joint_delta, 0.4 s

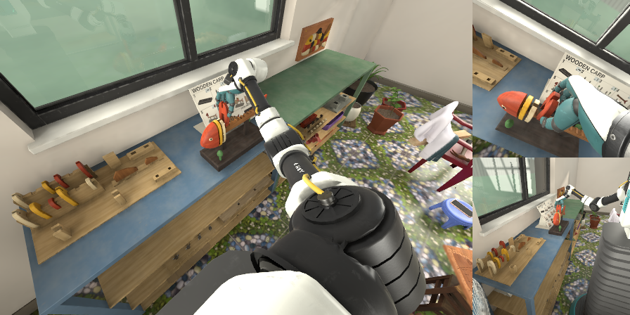R joints 44 39 68 50 -81 -8, 579 -481 264, 0 24 -97, 100 0 0, 33, tips 15 14 124, 15 78 125, 6 45 63, -10 42 56, -22 42 51. Torso joints 440. Base. Head -43 49. Camera 50 -59 740, 48 -44 -76, -68 -73 0

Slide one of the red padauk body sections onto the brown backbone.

R465485513464535490485t501512499i501489499m500500500r500500500l500500500 B500500500
